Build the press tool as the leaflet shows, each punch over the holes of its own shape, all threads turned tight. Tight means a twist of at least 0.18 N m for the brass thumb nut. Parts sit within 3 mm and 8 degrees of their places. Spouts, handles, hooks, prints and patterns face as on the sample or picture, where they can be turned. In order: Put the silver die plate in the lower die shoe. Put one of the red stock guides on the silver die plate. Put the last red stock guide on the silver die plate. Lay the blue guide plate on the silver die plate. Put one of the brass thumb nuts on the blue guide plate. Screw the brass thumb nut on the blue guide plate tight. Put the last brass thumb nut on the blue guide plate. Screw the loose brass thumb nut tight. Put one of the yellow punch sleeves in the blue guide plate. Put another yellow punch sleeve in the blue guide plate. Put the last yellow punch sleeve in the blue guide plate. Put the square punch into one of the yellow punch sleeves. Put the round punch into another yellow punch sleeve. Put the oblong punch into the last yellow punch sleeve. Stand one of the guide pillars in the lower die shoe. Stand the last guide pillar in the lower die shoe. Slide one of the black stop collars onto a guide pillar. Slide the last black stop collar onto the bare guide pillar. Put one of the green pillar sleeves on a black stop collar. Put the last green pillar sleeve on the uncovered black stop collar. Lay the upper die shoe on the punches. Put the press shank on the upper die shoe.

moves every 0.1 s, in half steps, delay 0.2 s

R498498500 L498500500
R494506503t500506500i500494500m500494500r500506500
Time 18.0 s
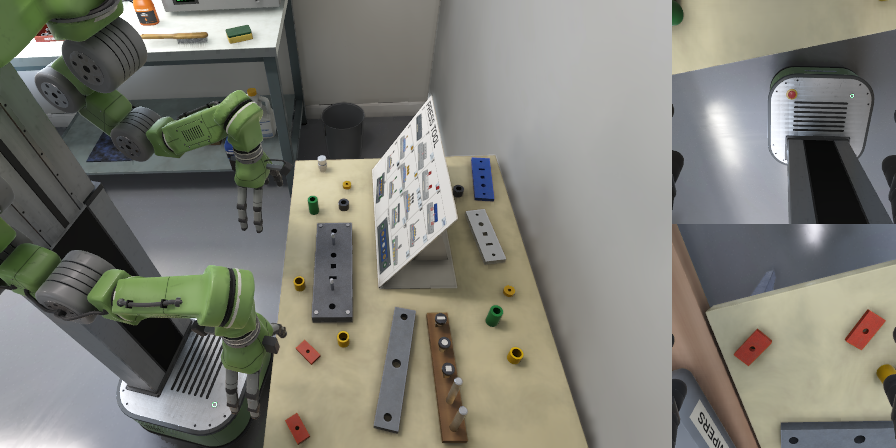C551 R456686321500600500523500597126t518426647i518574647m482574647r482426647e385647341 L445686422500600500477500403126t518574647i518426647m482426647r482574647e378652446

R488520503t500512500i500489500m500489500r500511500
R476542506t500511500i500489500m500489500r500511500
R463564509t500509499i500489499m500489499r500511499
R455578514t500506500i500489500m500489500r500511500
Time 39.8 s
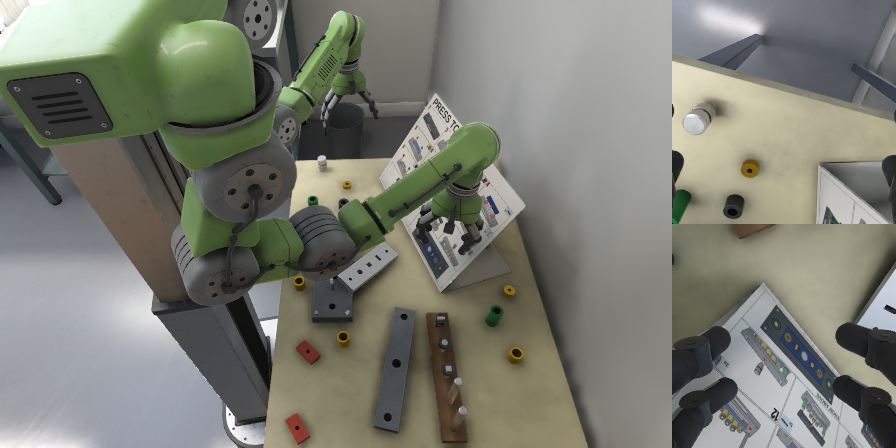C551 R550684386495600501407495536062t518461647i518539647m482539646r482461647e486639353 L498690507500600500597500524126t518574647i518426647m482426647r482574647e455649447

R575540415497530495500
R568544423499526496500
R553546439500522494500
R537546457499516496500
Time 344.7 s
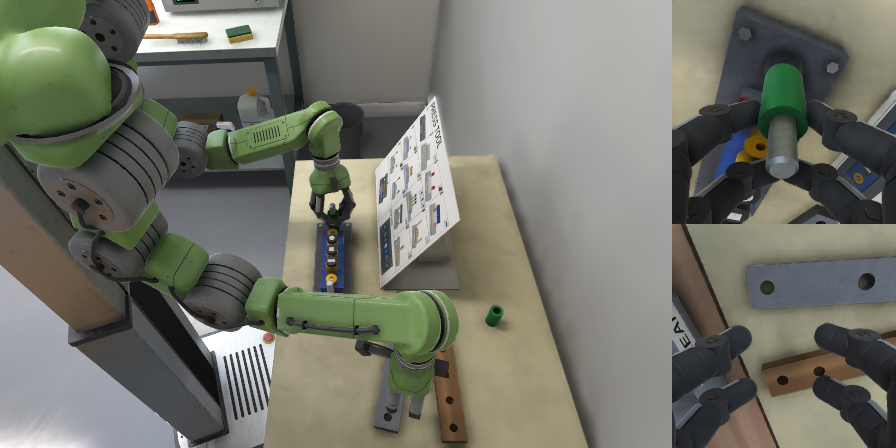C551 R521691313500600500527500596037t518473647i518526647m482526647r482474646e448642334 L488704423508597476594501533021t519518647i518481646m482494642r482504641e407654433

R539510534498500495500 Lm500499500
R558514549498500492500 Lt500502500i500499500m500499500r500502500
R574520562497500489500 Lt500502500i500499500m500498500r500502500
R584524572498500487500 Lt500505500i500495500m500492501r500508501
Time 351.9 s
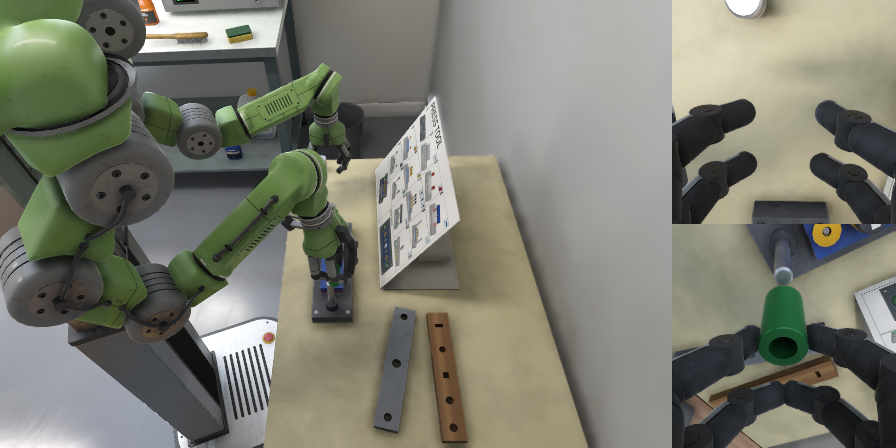C551 R493680367524597489543500590021t518482646i518519646m482505641r482494641e419645332 L484703470500600500600500499035t519526647i518475647m482475646r482525647e413646440

R494500503
R489502503499500502500
R486506504
R485510508
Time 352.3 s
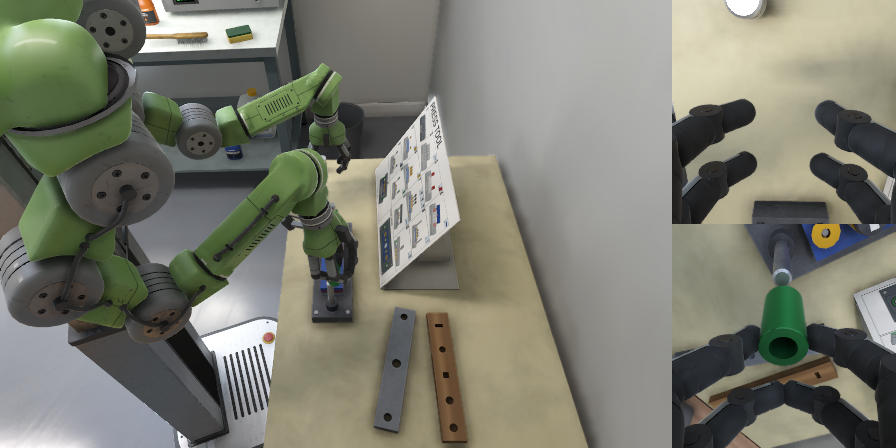C551 R492680368523597489543500590021t518482646i518519646m482505641r482494641e419645332 L484703470500600500600500499035t519526647i518475647m482475646r482525647e413646440

R488512505
R493514501
R496514500
R497512501
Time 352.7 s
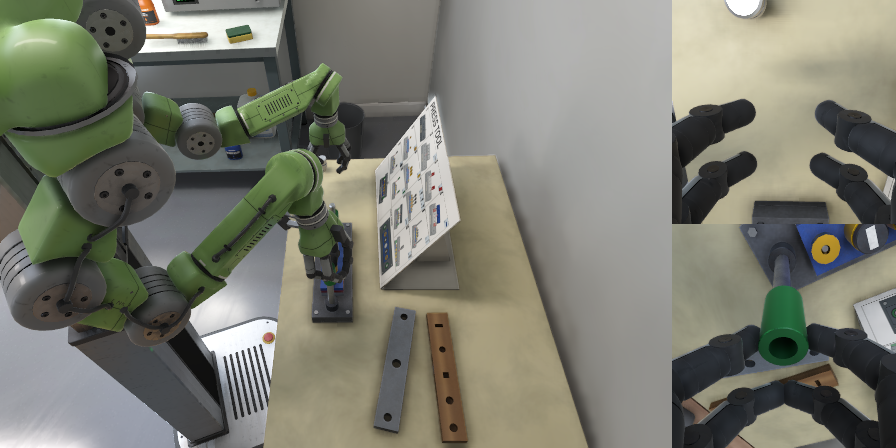C551 R490682369523597488543501590021t518482646i518519646m482505641r482494641e419646330 L484703470500600500600500499035t519526647i518475647m482475646r482525647e413646440

R498508499
R498504499500500500500
hold
hold
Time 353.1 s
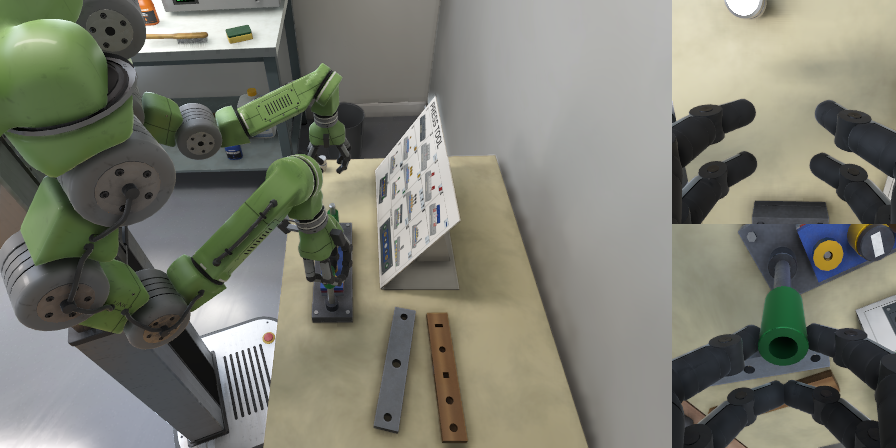C551 R490685369523597488543501590021t518482646i518519646m482505641r482494641e418647330 L484703470500600500600500499035t519526647i518475647m482475646r482525647e413646440

hold
R498506499
R498518499
R498534499
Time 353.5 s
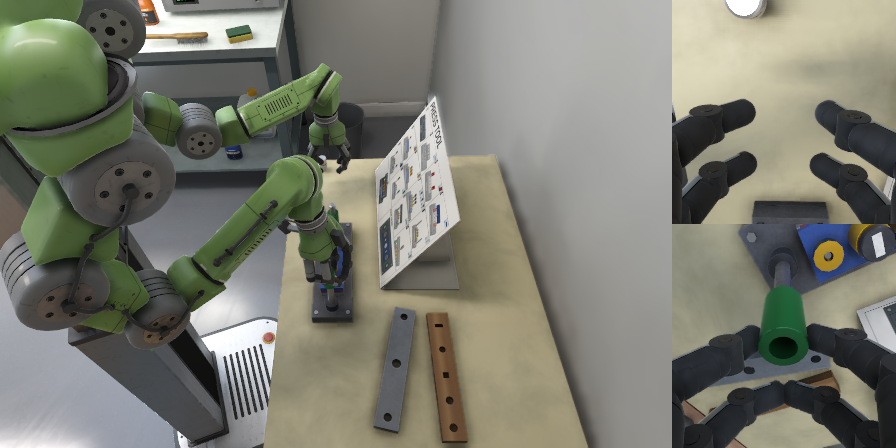C551 R490686369522597488543501590021t518482646i518519646m482505641r482494641e418647330 L484703470500600500600500499035t519526647i518475647m482475646r482525647e413646440

R498548499
R498554499
R496554500
R497544501
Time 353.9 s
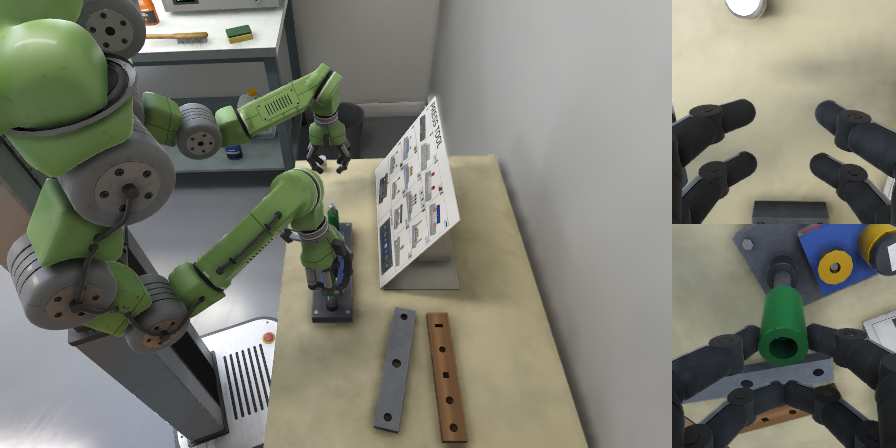C551 R490694369522597488543501590021t518482646i518519646m482505641r482494641e417649329 L484703470500600500600500499035t519526647i518475647m482475646r482525647e413646440

R498532499
R496518498
R496508498
hold
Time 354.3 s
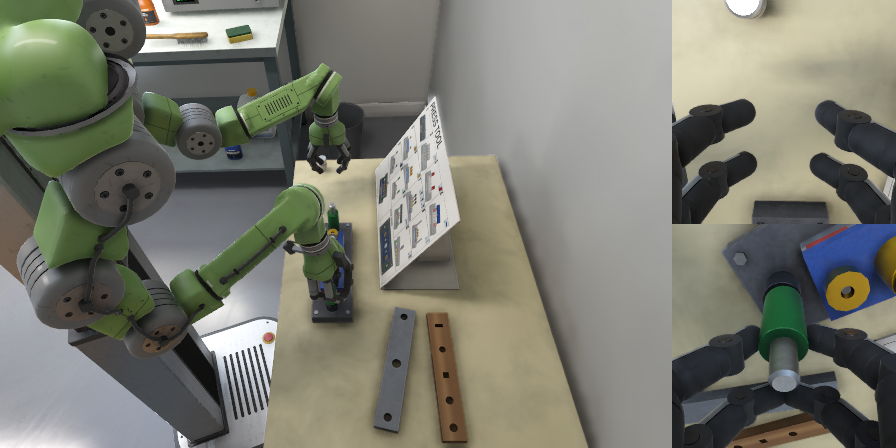C551 R490703369522597488544501590021t518482646i518519646m482505641r482494641e416652329 L484703470500600500600500499035t519526647i518475647m482475646r482525647e413646440

R498500499
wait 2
R498498499t500512496i500484495m500493497r500507497
Rt501500500i500499500m500499500r500501500
Rt500499500i500501500m500501500r500499500
R498498499t500499500i500501500m500501500r500499500
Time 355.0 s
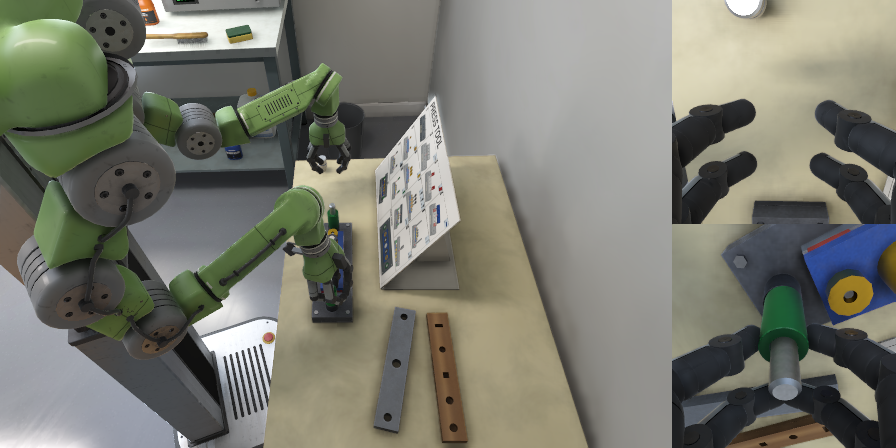C551 R490703369522597488543501590023t519481647i518519647m482506642r482494642e416652328 L484703470500600500600500499035t519526647i518475647m482475646r482525647e413646440

Rt500498499i500501499m500502499r500498499
Rt500498500i500502500m500502500r500498500
Rt500491499i500508499m500514502r500487502
Rt500487500i500513500m500522504r500479504
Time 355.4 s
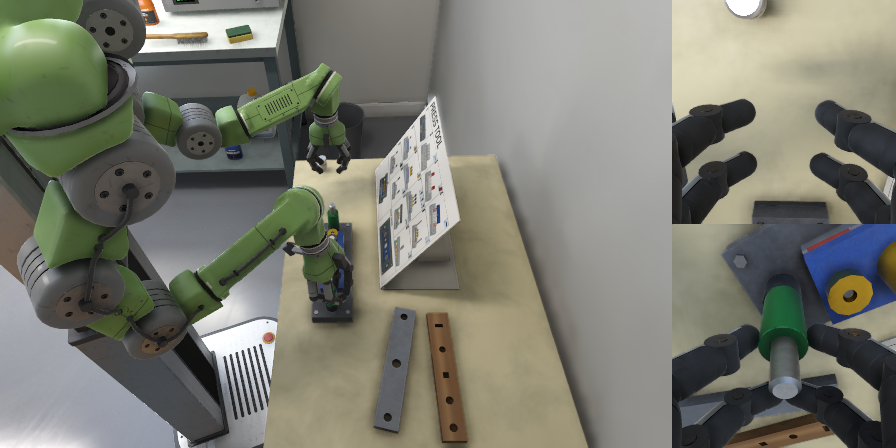C551 R490703369522597488543501590027t519478646i518521647m482508642r482491641e416652328 L484703470500600500600500499035t519526647i518475647m482475646r482525647e413646440

R501494498499498502500t500485500i500515500m500526504r500475504
R506490497499492502500t500491500i500510500r500481503
R522492493497478505500m500511501
R536498487495462509500i500502500
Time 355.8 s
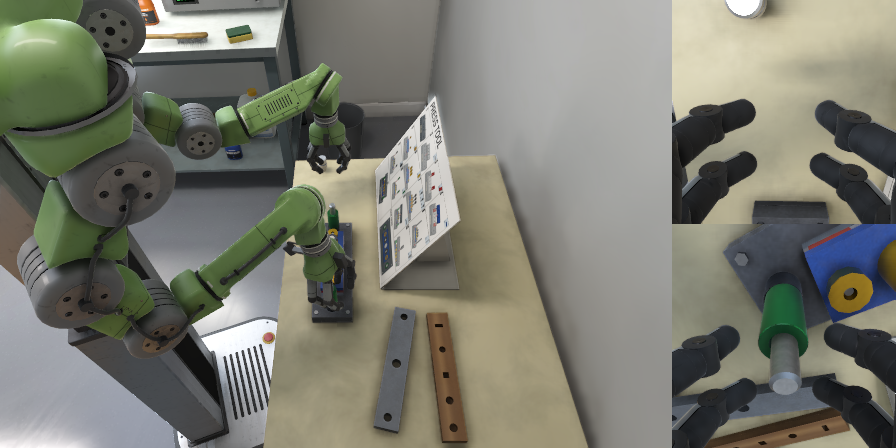C551 R490702369522597489541502591056t519463647i518535647m482532646r482468646e416652329 L484703470500600500600500499035t519526647i518475647m482475646r482525647e413646440

R550508479492444514500m500503500r500498500
R557518469492428516500
R556522455492420516500r500499500
R546524443492418514500
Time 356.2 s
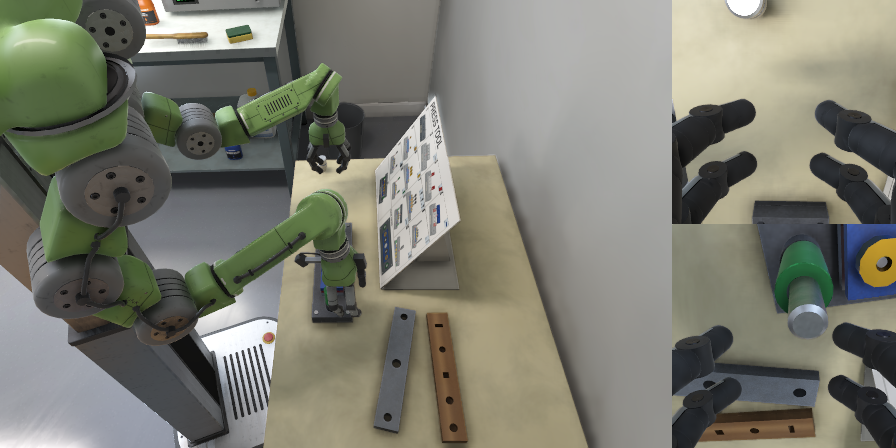C551 R499703366517598491509508599059t519462646i518537647m482537646r482463646e420652334 L484703470500600500600500499035t519526647i518475647m482475646r482525647e413646440

R536524436494416515500
R532526431497414514500
R533526434498416512500
R536526437499416511500
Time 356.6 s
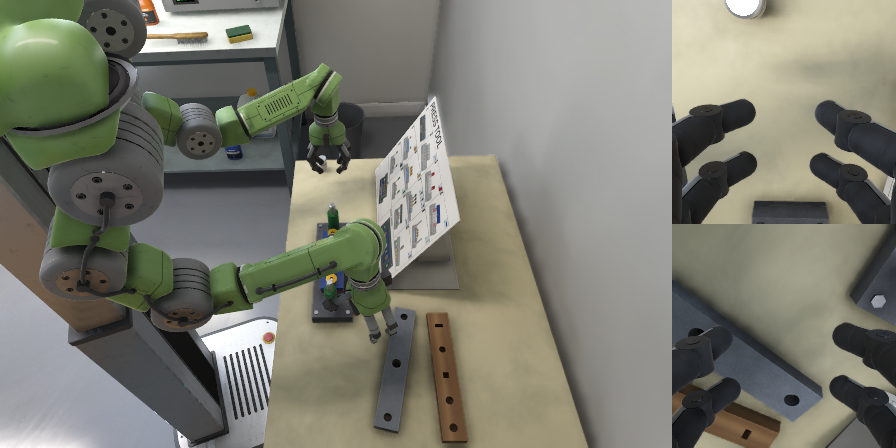C551 R509709353509599495449509585059t519462646i518537647m482537646r482463646e427652339 L484703470500600500600500499035t519526647i518475647m482475646r482525647e413646440

R537522447502424510500
R536518458501434507500
R528512469500452504500
R515508481501470503500
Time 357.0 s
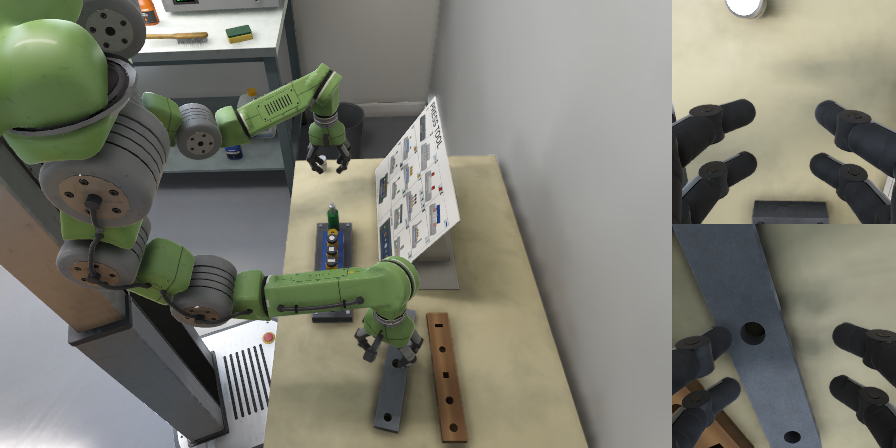C551 R518715340501600500407501537059t519462646i518537647m482537646r482463646e440650340 L484703470500600500600500499035t519526647i518475647m482475646r482525647e413646440

R505502491500486500500
hold
hold
hold
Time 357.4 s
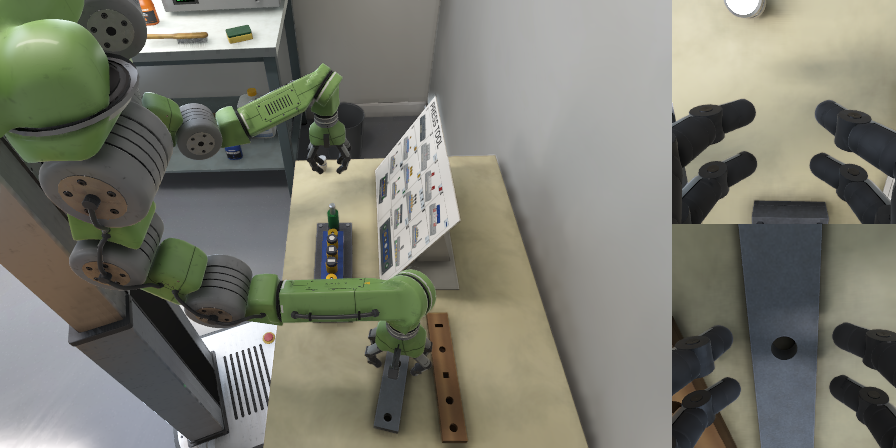C551 R520717337500600500403500523059t519462646i518537647m482537646r482463646e443650339 L484703470500600500600500499035t519526647i518475647m482475646r482525647e413646440

R497506501
R498514499
R498522499
R500528500500500500500
